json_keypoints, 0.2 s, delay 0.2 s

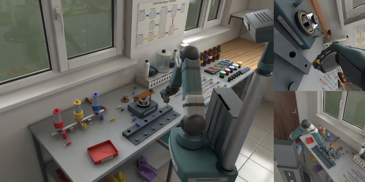R 61 -542 101, -37 -23 -90, 51 -86 1, 6, tips 14 36 124, 21 56 125, 5 57 125. Base. Camera 419 813 1025, -8 -85 -53, -100 6 5
{"arm": {"points": [105.2, -514.2, 209.0, 54.2, -530.6, 100.9, 67.3, -552.5, 101.0], "thumb": [14.1, 36.3, 123.8], "index": [21.5, 56.5, 125.2], "middle": [4.8, 57.1, 125.1]}, "base": [0.0, 0.0, 0.000]}

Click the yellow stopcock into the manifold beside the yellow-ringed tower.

{"arm": {"points": [176.8, -459.2, 243.8, 130.8, -485.5, 135.7, 143.6, -500.9, 135.8], "thumb": [19.8, 71.3, 105.1], "index": [19.5, 33.1, 113.4], "middle": [5.0, 43.1, 118.2]}, "base": [-0.1, 0.0, 0.000]}
